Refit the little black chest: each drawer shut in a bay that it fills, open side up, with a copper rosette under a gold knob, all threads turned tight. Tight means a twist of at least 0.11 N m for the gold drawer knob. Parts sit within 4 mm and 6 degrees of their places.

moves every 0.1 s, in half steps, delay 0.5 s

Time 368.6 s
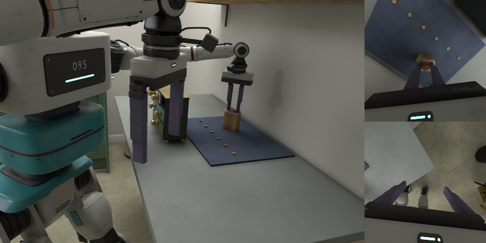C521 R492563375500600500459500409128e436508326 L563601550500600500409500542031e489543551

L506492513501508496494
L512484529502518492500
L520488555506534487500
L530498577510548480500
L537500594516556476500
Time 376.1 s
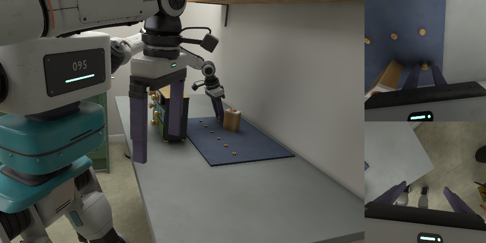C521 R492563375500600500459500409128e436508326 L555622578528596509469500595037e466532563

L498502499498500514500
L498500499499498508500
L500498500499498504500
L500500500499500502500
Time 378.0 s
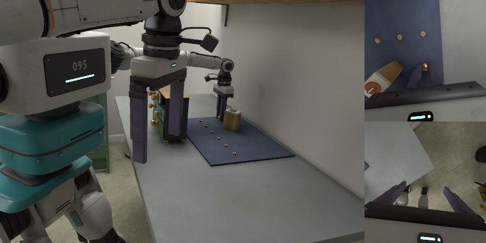C521 R492563375500600500459500409128e436508326 L554622577500600500468500595023e482545555

L510424470500426500500
L512460464500408500500
L513490460499400502500
L515502459499398502500
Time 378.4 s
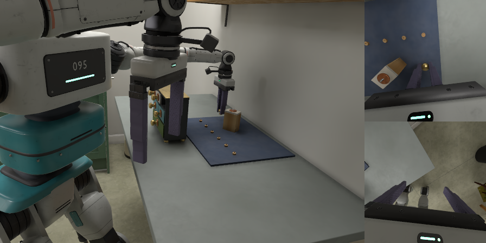C521 R492563375500600500459500409128e436508326 L554604577501600500464500593023e482542556

L515502459500398500500
L513500458498398499500
L513500458498398499500
L515500459500396500500e511498493
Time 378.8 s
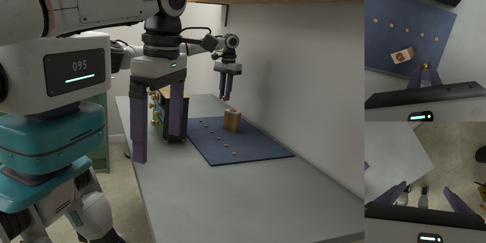C521 R492563375500600500459500409128e436508326 L556594571501600500420500560023e485541554

L515500461500400500500e509500490
L512500464498408499500e511506491
L509502471500422500500e509504492
L507500479500446500500
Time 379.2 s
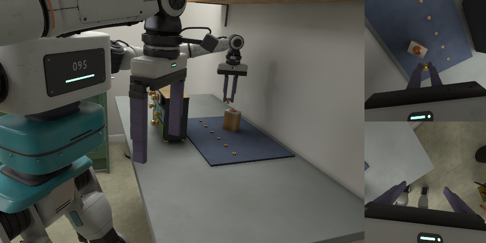C521 R492563375500600500459500409128e436508326 L560594561500600500401500485023e487543552

L504500487500468500500
L502500494500484500500
L503500499500494500500
hold
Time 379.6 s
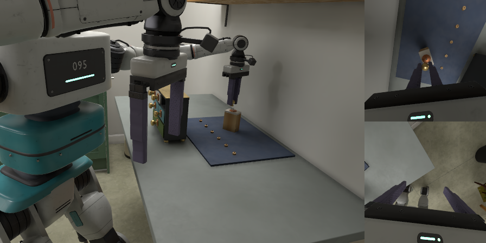C521 R492563375500600500459500409128e436508326 L563594552500600500441500419023e490543550

L500500500500498500500
hold
hold
hold
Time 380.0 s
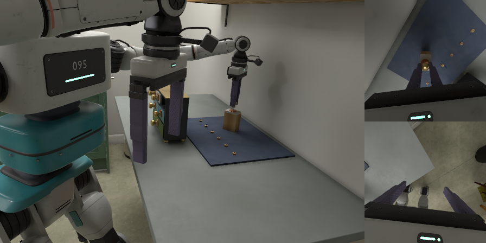C521 R492563375500600500459500409128e436508326 L563594551500600500455500411023e491544550

L500500500
L501502498
L501506498
L500510500
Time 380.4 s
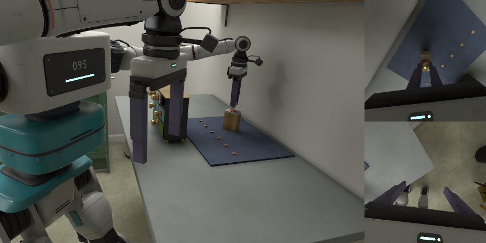C521 R492563375500600500459500409128e436508326 L564594550500600500456500410023e491544550

L500512500
L498512499
L500510500
L500510500
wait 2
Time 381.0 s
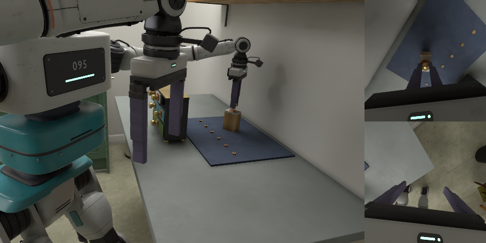C521 R492563375500600500459500409128e436508326 L564596550500600500456500410023e490544550

L502512501500500500500
L502516501500508500500
L500516500500548500500
L500516500500592500500
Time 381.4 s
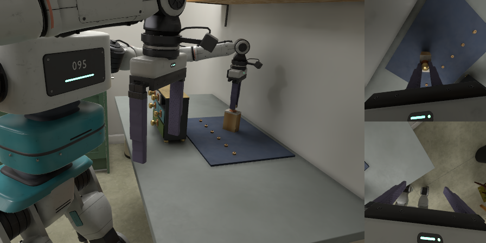C521 R492563375500600500459500409128e436508326 L563597550500600500456500410023e490544550

L500516500499612502500
L500516500501614503500
L500516500502614501500
L500516500501616503500
L500516500501616503500
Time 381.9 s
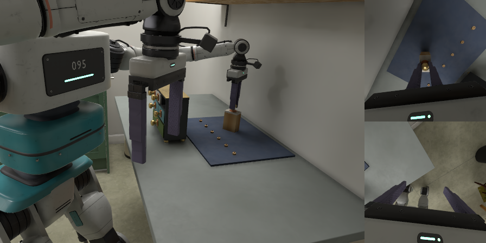C521 R492563375500600500459500409128e436508326 L564597550501600500435501424023e489544551

L500516500501614503500
L500516500501614503500
L500516500501616503500e499494502
L500516500499616502500
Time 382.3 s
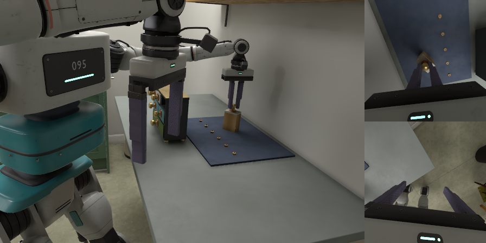C521 R492563375500600500459500409128e436508326 L564597550501600500401501512023e489544550

L500516500499614502500
L500516500502614501500
L500516500502616501500
L500516500501616503500
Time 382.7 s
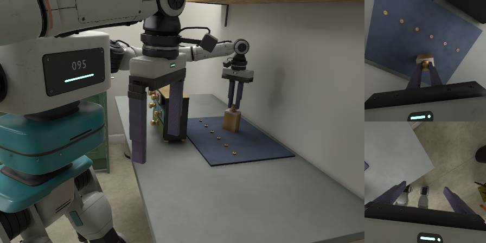C521 R492563375500600500459500409128e436508326 L564597550501600500437500577023e489544551

L500516500501616503500
L500516500501616503500
L500516500502614501500
L500516500502614501500
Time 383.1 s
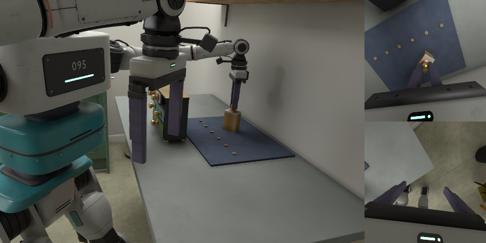C521 R492563375500600500459500409128e436508326 L563597550501600500518500598023e489543551

L502516501501616503500
L502516501501616503500
L500516500500616500500
L500516500500614500500e496496505
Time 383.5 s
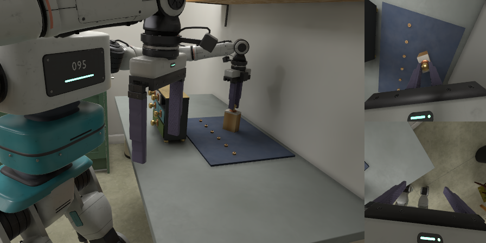C521 R492563375500600500459500409128e436508326 L563597550501600500592499539023e489544551

L500516500502612501500e501494503
L500516500501598503500
L500516500499578502500
L500516500499554502500
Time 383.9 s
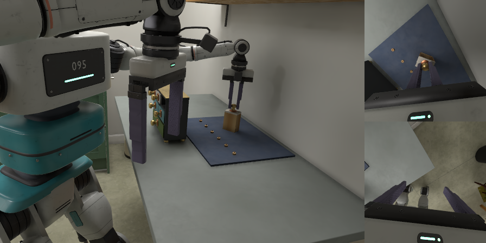C521 R492563375500600500459500409128e436508326 L564597550501600500593499464023e489544551

L500516500501532503511
L500516500501514503500
hold
hold
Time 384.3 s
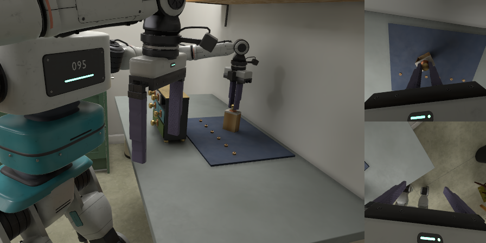C521 R492563375500600500459500409128e436508326 L564598550501600500536500407023e489543551

hold
L500500500
L500498500500494500500
L500500500500454500500
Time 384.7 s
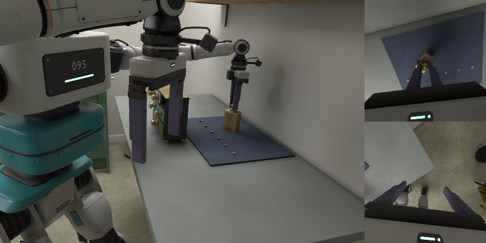C521 R492563375500600500459500409128e436508326 L563598550500600500522500402028e489543551

L500500500500412500500
L500498500501396498500
L500498500501392498500
L500498500500392500500
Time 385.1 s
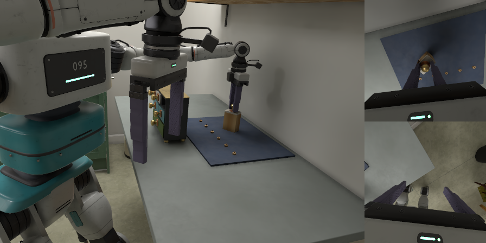C521 R492563375500600500459500409128e436508326 L564599550500600500523500403034e490543550

L500500500500392500500
L500500500500392500500
L500498500498392499500e499496502
L500500500498392499500
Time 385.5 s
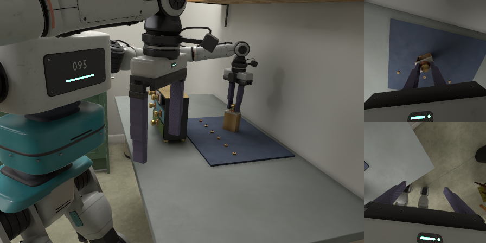C521 R492563375500600500459500409128e436508326 L564599550500600500583500445034e489544551

L500500500500392500500
L500500500499394502500
L500498500499394502500
L500498500500392500500
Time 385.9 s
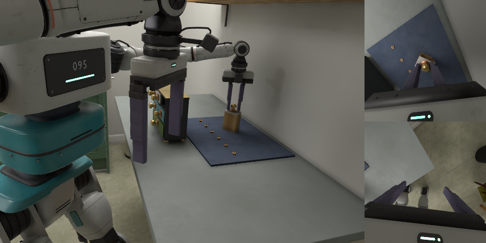C521 R492563375500600500459500409128e436508326 L564599550500600500597500524034e489544551

L500500500500392500500
L500500500500392500500e499494502
L500500500500392500500
L500498500500392500500
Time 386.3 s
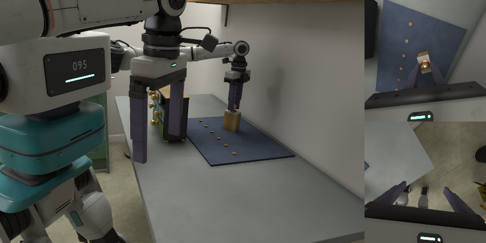C521 R492563375500600500459500409128e436508326 L564599550500600500557500582034e490544550

L500498500500392500500
L500500500500392500500
L500500500498392499500
L500498500498392499500
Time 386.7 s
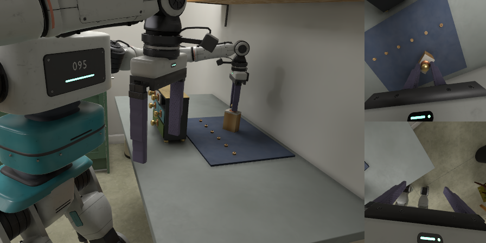C521 R492563375500600500459500409128e436508326 L564599550500600500477500597034e489544551

L500498500500400500478
L500500500500438500500
hold
L500500500500498500500
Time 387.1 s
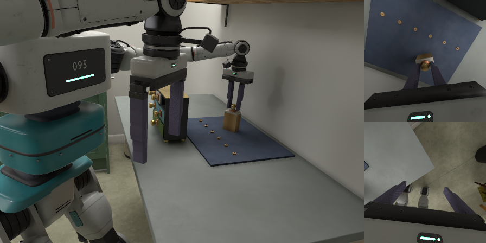C521 R492563375500600500459500409128e436508326 L564598550500600500412500548034e489544550

hold
hold
hold
hold
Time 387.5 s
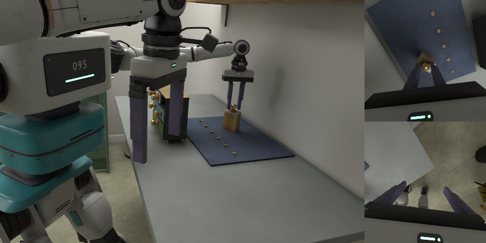C521 R492563375500600500459500409128e436508326 L564598550500600500400500492024e490545550

L500504500
L500506500500508500500
L500508500500546500500
L500508500500588500500
L500508500500608500500
L500508500502612501500e499496502
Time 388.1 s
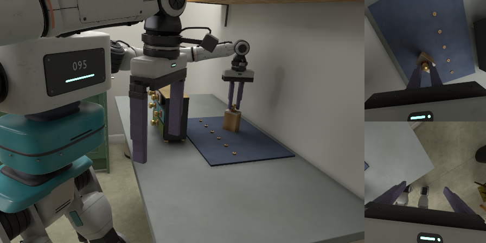C521 R492563375500600500459500409128e436508326 L564598550500600500400500492023e490545550

L500508500502610501500e499494502
L500508500499610502500
L500508500501612503500
L500508500502612501500
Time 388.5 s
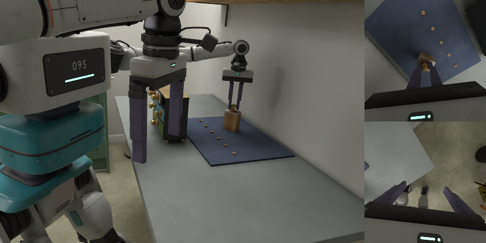C521 R492563375500600500459500409128e436508326 L564598550501600500407501536023e489545551

L500508500500610500500
L500508500500610500500
L500508500502612501500
L500508500502612501500
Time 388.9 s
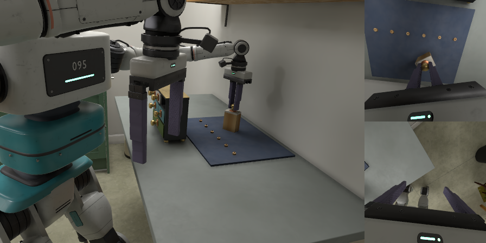C521 R492563375500600500459500409128e436508326 L564598550500600500475500597023e489544550

L499508502500610500500
L501508503500610500500
L501508503502612501500
L500508500503612499500e496496505
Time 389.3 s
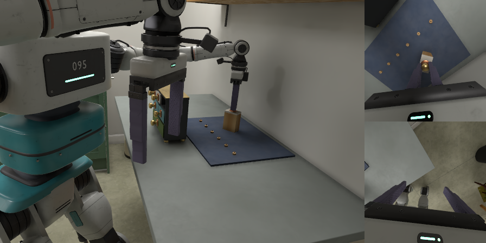C521 R492563375500600500459500409128e436508326 L564598550500600500546500589023e489544550

L500508500500610500500e494492505
L501508503500610500500
L502508501500612500500
L500508500500608500500
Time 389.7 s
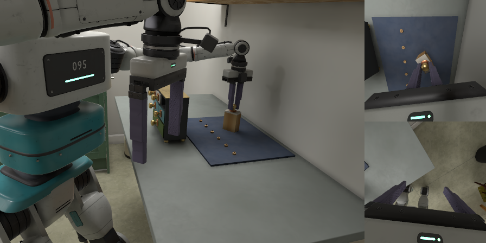C521 R492563375500600500459500409128e436508326 L564598550500600500597500524023e490544550

L500508500500596500500
L502508501500578500500
L502508501500552500500
L502508501500530500511
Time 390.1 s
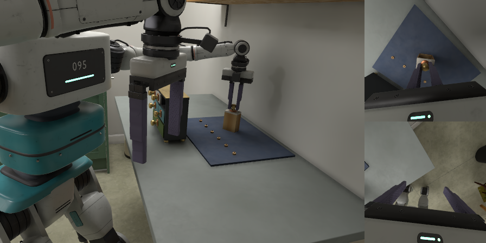C521 R492563375500600500459500409128e436508326 L563598550500600500583500444023e489543550

L502508501500516500500
hold
L500504500
L498500499500492500500
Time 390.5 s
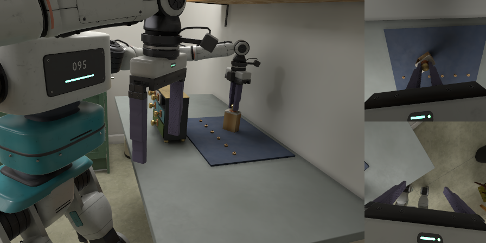C521 R492563375500600500459500409128e436508326 L563598550500600500531500405023e489543551

L500498500500454500500
L500498500500412500500
L500500500500396500500
L500500500500392500500
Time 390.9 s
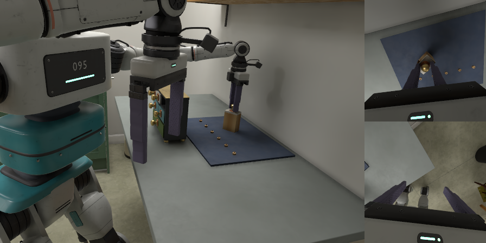C521 R492563375500600500459500409128e436508326 L564599550500600500521500402034e489544551

L500498500500392500500
L500498500500392500500e499494502
L500498500500392500500
L500498500500392500500
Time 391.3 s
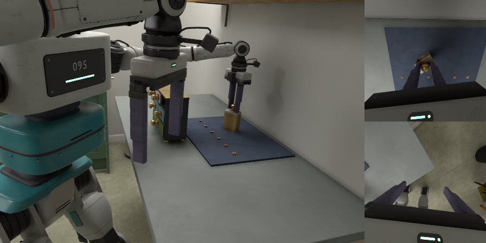C521 R492563375500600500459500409128e436508326 L564599550500600500570500428034e489544551

L500500500500392500500
L500500500500392500500
L500498500500392500500
L500498500500394500500
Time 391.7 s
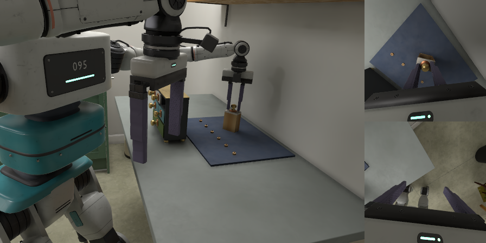C521 R492563375500600500459500409128e436508326 L564599550500600500600500493034e489543551

L500498500500394500500
L500498500498392499500
L500500500498392499500
L500500500499392502500e498496499
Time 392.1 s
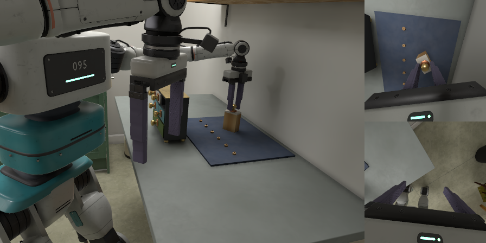C521 R492563375500600500459500409128e436508326 L564599550501600500572499569034e489544551

L500498500499392502500
L500496500500392500500
L498500499500392500500
L500500500500392500500
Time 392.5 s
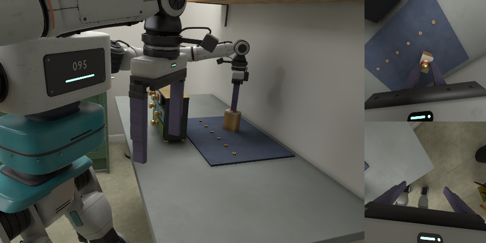C521 R492563375500600500459500409128e436508326 L564598550501600500498500600034e489544550

L500498500500392500500
L500498500500400500478
L500500500500438500500
L500500500
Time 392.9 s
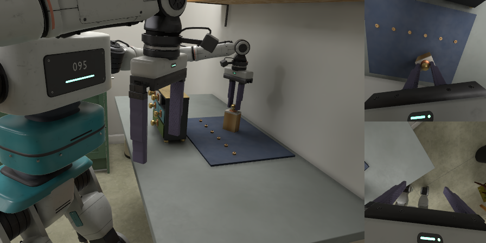C521 R492563375500600500459500409128e436508326 L564598550500600500418500557034e490544550

hold
hold
hold
L500504500
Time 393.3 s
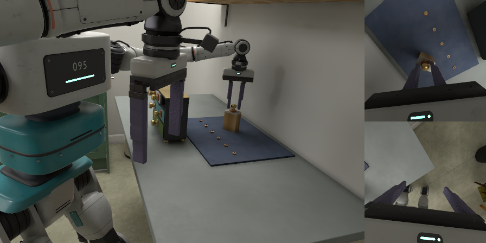C521 R492563375500600500459500409128e436508326 L564597550500600500400500495034e490545550

L500506500500508500500
L500508500500546500500
L500508500500588500500
L500508500500606500500
L502508501500610500500
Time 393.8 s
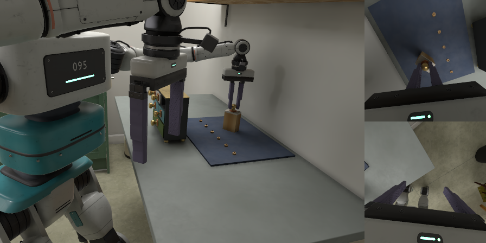C521 R492563375500600500459500409128e436508326 L564598550500600500400500493024e490545550

L502508501500612500500e497492503
L500508500500612500500
L500508500500612500500
L500508500500612500500
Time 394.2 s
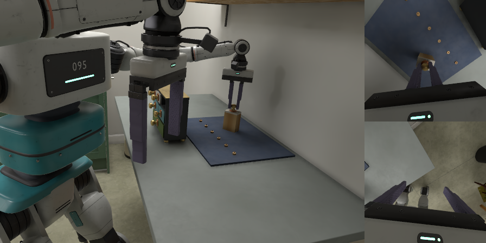C521 R492563375500600500459500409128e436508326 L563598550500600500411500545024e490545550

L500508500500610500500
L500508500502610501500
L500508500502612501500
L502508501500612500500
